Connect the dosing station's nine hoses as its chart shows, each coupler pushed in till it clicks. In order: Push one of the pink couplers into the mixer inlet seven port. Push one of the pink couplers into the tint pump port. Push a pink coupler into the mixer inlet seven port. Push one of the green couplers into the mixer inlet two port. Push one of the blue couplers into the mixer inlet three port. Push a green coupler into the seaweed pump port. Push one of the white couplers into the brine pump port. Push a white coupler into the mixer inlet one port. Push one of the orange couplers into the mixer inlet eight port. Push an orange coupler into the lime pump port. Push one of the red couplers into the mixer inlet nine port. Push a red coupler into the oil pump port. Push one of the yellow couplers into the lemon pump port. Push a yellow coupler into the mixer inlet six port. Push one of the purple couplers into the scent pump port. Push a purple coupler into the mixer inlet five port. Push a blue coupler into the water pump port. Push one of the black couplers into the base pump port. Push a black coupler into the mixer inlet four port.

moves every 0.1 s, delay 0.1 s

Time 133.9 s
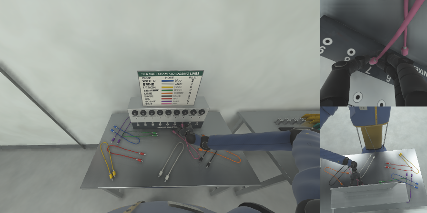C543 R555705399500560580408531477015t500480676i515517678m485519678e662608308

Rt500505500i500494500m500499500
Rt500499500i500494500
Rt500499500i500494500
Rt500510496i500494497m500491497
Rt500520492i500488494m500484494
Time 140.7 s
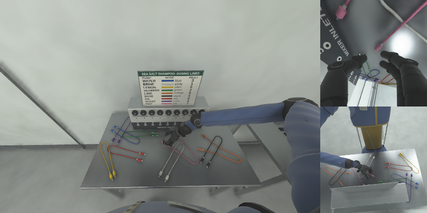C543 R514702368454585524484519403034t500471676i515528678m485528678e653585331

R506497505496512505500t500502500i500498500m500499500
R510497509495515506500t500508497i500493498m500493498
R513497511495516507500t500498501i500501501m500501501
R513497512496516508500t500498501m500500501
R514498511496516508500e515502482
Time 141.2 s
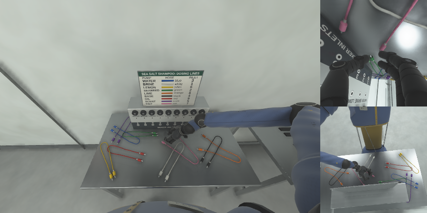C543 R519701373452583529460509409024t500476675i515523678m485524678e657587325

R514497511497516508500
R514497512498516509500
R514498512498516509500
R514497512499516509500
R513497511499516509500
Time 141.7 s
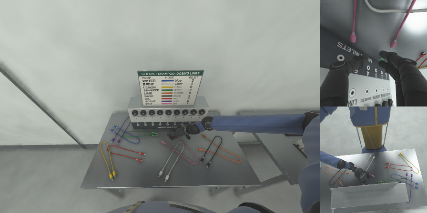C543 R527700380449577539434495425027t500474676i515524678m485525678e665589315

R514498511500516509500
R513498512501516509500
R514498511502517509500e509508482
R513499511502517509500
R511503510503516509500
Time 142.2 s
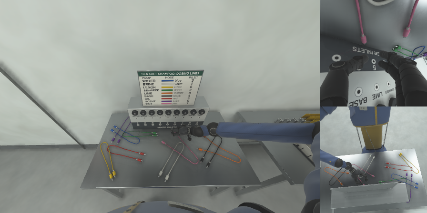C543 R535699387452568555416482448027t500474676i515524678m485525678e670593306

R510507508504516508500
R506512504503513506500
R502514501502509504500
R499509499502504503500
hold
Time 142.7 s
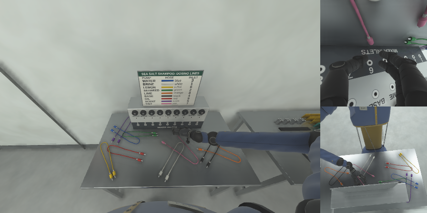C543 R539705391458561567409474467027t500474676i515524678m485525678e670602301

hold
hold
R498506500500501499500t500502500i500498500m500497500
R498514501t500503499i500497499m500497499
R498519501t500502500i500498500m500498500e494507505
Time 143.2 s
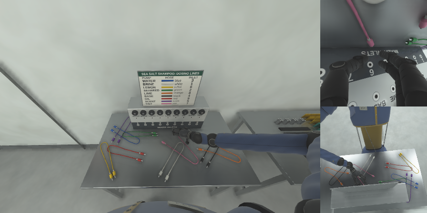C543 R539708392458560568409474468024t500476676i515523678m485523678e669605301

R498520500t500504499i500496499m500497499
R498519500t500500501i500499500m500500501
R498516499m500501500
R499511500i500501500m500501500
R499506499499500499500
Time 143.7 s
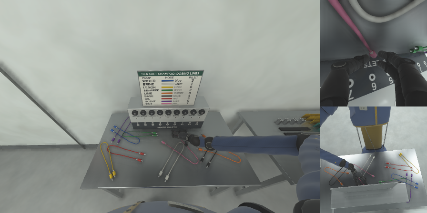C543 R539718392458560568409474467022t500476677i515521678m485522678e665610302

R499502499
hold
R499502498
Rt500504500i500496500m500495500
hold
Rt500504500i500496500
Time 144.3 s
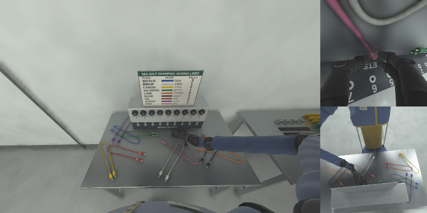C543 R539718392459561568409474468016t500480676i515520678m485519678e665610303

Rt500504500i500496500m500495500
R500501498500500500500t500504500i500496500m500495500
Rt500504500i500496500m500495500
R500502499t500499500i500499500m500495500
Rt500499500m500495500
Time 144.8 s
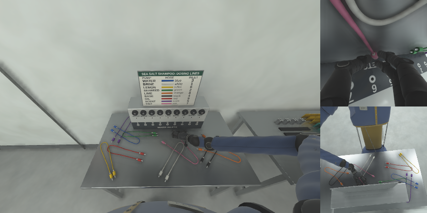C543 R539718392458561568409473468009t500484677i515519678m485513678e665610303

Rm500495500
Rt500504499i500496499m500498499
Rt500515494i500489496m500491495
Rt500523489i500481493m500485492
hold
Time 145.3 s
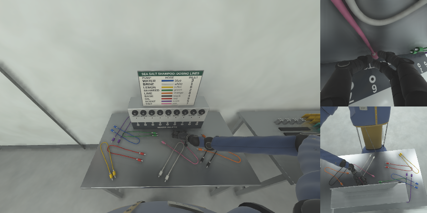C543 R539718392458561568409473468001t500488675i515519678m485504675e665610303

Rt500513494i500483494m500494497
Rt500517491i500477491m500492496
Rt500519490i500476490m500491495
R500499499m500490495
R500494499
R500487499
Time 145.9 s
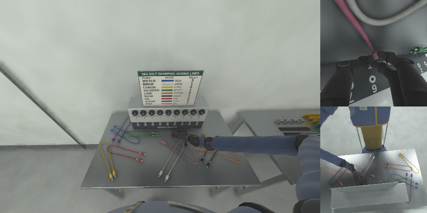C543 R539718392458561567409473468000t500490674i515519678m485500673e666610302

R499478499t500514493i500479492m500495497
R499475498t500509496i500484494m500499499e507485500
R499479499t500505498i500487495m500501501
R498486500
R499493500
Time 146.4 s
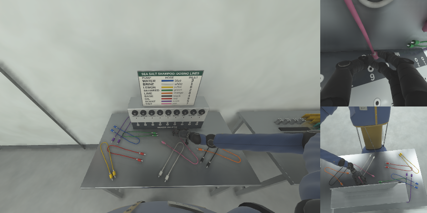C543 R539708392459561568409474468000t500488675i515519678m485502674e668604302

hold
hold
hold
R500490498500502500500
R503480498500504500500
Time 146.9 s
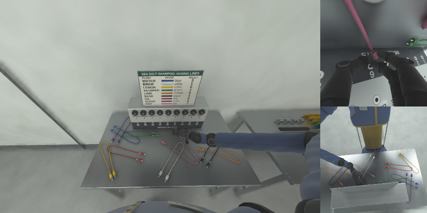C543 R539707392459561568409474468000t500488675i515519678m485502675e668604302

R512470496500506500500
R521464494500508500500
R528462493500509499500e519477481
R530465493500510499500t500509497i500485495m500497499e519476481
R534470492500510500500t500512495i500483494m500495498e519476477
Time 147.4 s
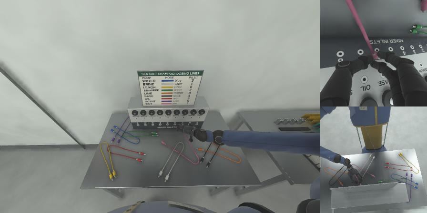C543 R550690390469561572405474481000t500488675i515518678m485502675e675596295

R537475492500511500500t500515493i500481492m500494497
R541480491500511500500t500517492i500479491m500493496
R542484490500511500500t500519490i500477490m500491495
R542484491500511500500t500518491m500492496
R541483491500512499500t500518491m500492496
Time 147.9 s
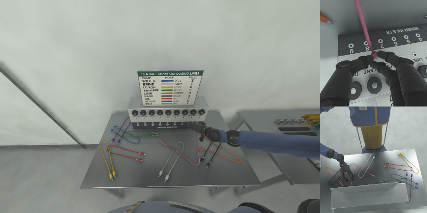C543 R572679385484561577404474501000t500489675i515518678m485499674e685585281

R540481493500511499500t500517491m500493496
R536482498500511500500t500513494i500480492m500496498
R526494508500509500500t500516493i500478491m500494497e503490495
R513508517500507499500t500513494i500480492m500496498
R505511518500505499500t500512494i500481492
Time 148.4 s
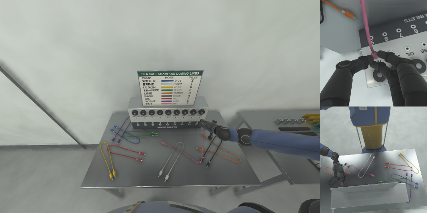C543 R591674388499562579405474520000t500489675i515518678m485500674e689578273

R499508511t500508497i500484494m500499500
R499503503t500507497i500485494m500501500
Rt500506498i500486495
hold
Rt500507497
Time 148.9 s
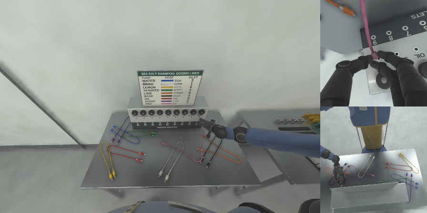C543 R592676390501562579406474521000t500488676i515518678m485501674e688579275

hold
hold
R498499500
R498499500
hold
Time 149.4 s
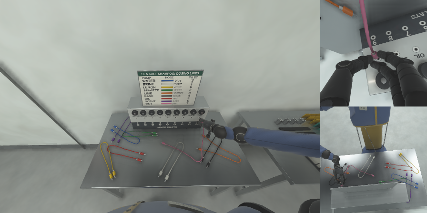C543 R591676390501562579406474521000t500488676i515518678m485501674e688580275

hold
hold
hold
hold
hold
R499498499
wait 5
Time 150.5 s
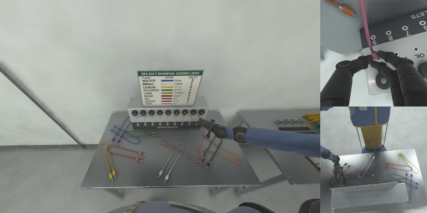C543 R591676390501562579406474521000t500488676i515518678m485501674e688580275

hold
hold
hold
hold
hold
Ri500485494m500499500
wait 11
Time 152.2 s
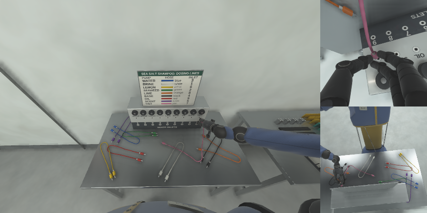C543 R591676390501562579406474521000t500488676i515518678m485501674e688580275

hold
R498498502500501500500
R497498505
R496497508499501500500
R497497509499502499500
R497498508t500509497i500484494m500498500
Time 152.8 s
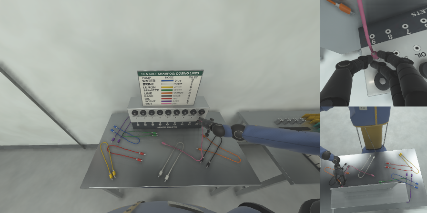C543 R591676394502562578406474523000t500488676i515518678m485501674e687580278

R497498506499500500500t500507497i500485494m500499500
R498498504
R499498504t500509497i500484494m500499499
Rt500508497i500486494
Ri500485494
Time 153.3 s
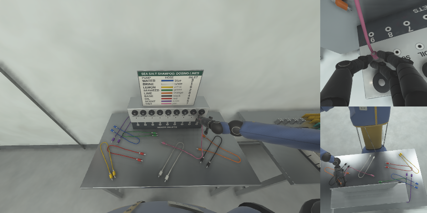C543 R590676397503563578406475524000t500487676i515517678m485500675e686581281

hold
hold
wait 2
R499498498
hold
hold
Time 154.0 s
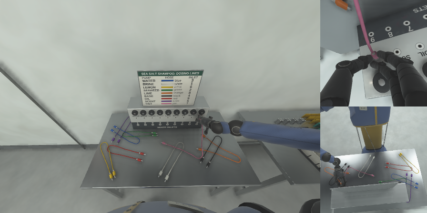C543 R590676397503563578406475524000t500487676i515517678m485500674e686581281

hold
hold
hold
R499498500
R499498502
R499498504
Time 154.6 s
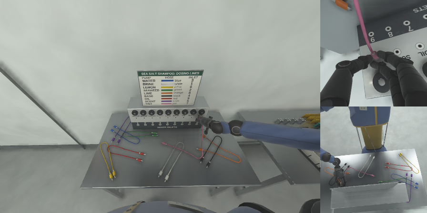C543 R590676397503563578406475524000t500487676i515517678m485500674e686581281

R499498505
R499498506t500511496i500484494m500497499
R499499507t500514494i500482493m500495498
R499499506t500517493i500480492m500494497
R499498507t500519491i500478491m500492496
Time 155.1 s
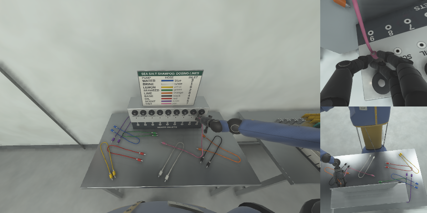C543 R590676400502563577406475524000t500487676i515516677m485499674e685581283

R499498509t500521490i500476490m500491495
R499498510t500522489i500475489m500490495
R499498510t500524487i500479492
R500500507t500523487i500480492e499498503
hold
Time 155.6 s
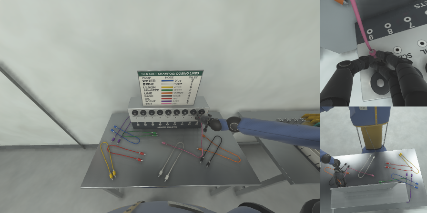C543 R590676402502563577406475524000t500491675i515514676m485498673e685581285

hold
hold
hold
hold
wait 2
R500499501t500519489i500483493m500493496
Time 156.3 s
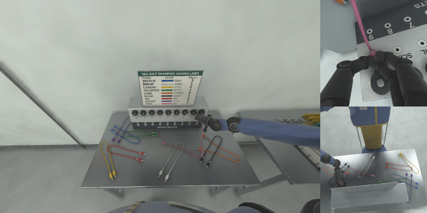C543 R590676402502563577406474524000t500491675i515514676m485498673e685581285

R499498497t500507495i500493497m500505500
R499498496t500490500i500505500m500517503
R499499495t500483503i500510502m500518504
R498499493501500500500t500482504i500511502m500523505
R497498493502500500500t500488502i500508501m500524504
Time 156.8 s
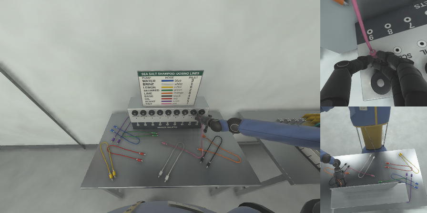C543 R590676400503563577406475524006t500484674i515518677m485508674e685581283

R497499492502500500500t500496500i500503500m500520503
R497500491502500500500m500514502
R498501491502501500500t500501500i500499500m500502500
R499500493m500494499
Rm500492499
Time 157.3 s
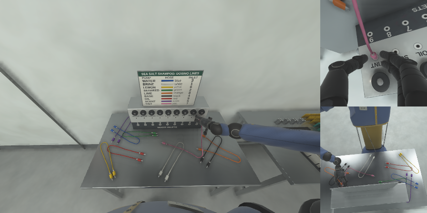C543 R589676396503561579407474524033t500473676i515525678m485533679e686582281

Rm500494500
hold
Rm500498500
hold
R499499500
R498500502
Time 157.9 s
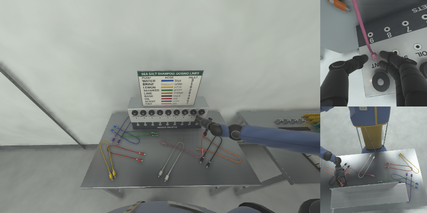C543 R589676395503560580407474524028t500474677i515525678m485525678e686582280

R498500503
R499499503
hold
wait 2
Rt500505500i500495500m500495500
R499499499
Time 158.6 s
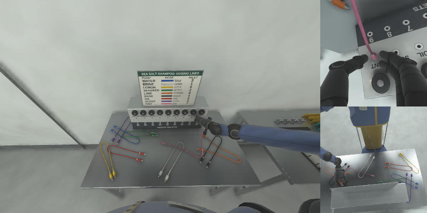C543 R589677397503560580407474524028t500474677i515525678m485525678e685583281

Rt500505500i500495500m500495500
Rt500505500i500495500m500495500
Rt500505500i500495500m500495500
Rt500505500i500495500m500495500
Rt500505500i500495500m500494500
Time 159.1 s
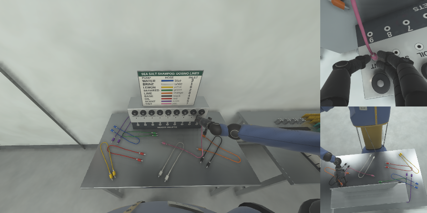C543 R589677397503560580407474524011t500482677i515517678m485517678e685583281

Rt500502500i500495500m500494500
Rt500499500i500495500m500494500
Ri500500499m500494500
Rt500507497i500496498m500497498
hold
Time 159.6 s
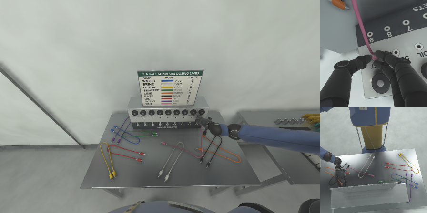C543 R589677397503560580407474524005t500483677i515513678m485508678e685583281

Rt500507498
Ri500496499
R498498500t500504499
R498498503
R498499505
